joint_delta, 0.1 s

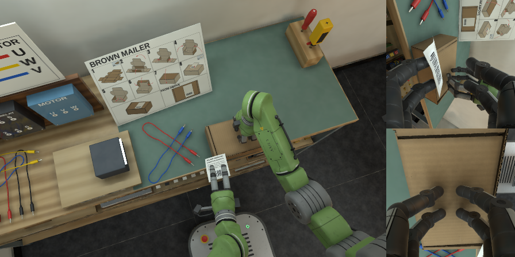R joints -13 -4 58 56 123 144 -44, 512 -96 95, 0 0 -100, -100 -1 0, 15, tips 18 -16 147, 18 15 146, -18 15 146, -18 -15 146. L joints -54 -55 35 126 118 71 34, 376 44 164, 85 -17 -49, 50 0 86, 47, tips 18 28 147, 18 -35 146, -18 -28 147, -18 28 146. Torso joints 771. Base. Camera 259 161 1092, 30 -8 -95, -26 -97 0

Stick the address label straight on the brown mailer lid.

R500499488501518475518499t500502499i500500500m500500500r500500500 L500504501497496503500496t500500500i500503501m500500500r500500500 B500500500
